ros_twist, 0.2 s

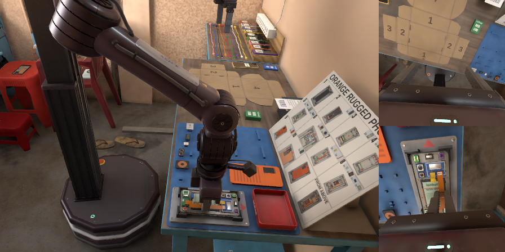R 343 -592 37, 0 0 -100, -19 -98 0, 11. L 511 18 314, 0 0 -100, 0 -100 0, 110. Base. Camera 200 -1003 607, 16 78 -60, 99 -16 6

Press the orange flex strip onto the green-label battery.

right_twist: {linear: {x: 0.002, y: -0.003, z: 0.022}, angular: {x: 0.00, y: 0.00, z: 0.00}}
right_gripper: {position: 0.026}
left_twist: {linear: {x: 0.003, y: -0.005, z: -0.002}, angular: {x: 0.00, y: 0.00, z: 0.00}}
left_gripper: {position: 0.110}
cmd_vel: {linear: {x: 0.000, y: 0.000}, angular: {z: 0.00}}
